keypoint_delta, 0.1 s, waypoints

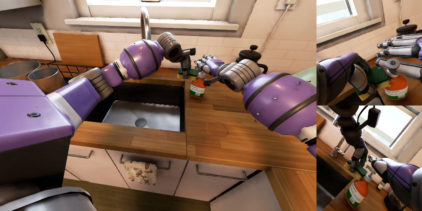R 206 310 490, -2 88 47, -4 -47 88, 23, tips 56 104 74, 28 131 109, 5 152 104, -17 144 98. L 146 324 572, 34 94 6, -30 17 -94, 44, tips 16 -16 125, 21 -76 126, 4 -74 126, -13 -71 122. Camera 1355, 0 70 71, 100 0 0

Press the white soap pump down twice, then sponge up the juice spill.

R500536500501504494500498506t500500501i499512488m500501499r500500500 L500501501504497513495502483t499492500i500503499m500502499r500503499
